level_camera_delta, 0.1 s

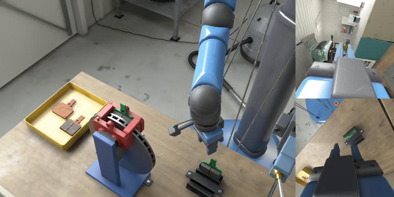R 173 786 530, 17 98 11, 41 3 -91, 37. L 233 500 283, -60 0 -80, 0 100 0, 14. Base. Camera 1727, 0 74 67, 100 0 0

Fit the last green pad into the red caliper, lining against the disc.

R509504493497482502500 L500500500500500500486 B500500500
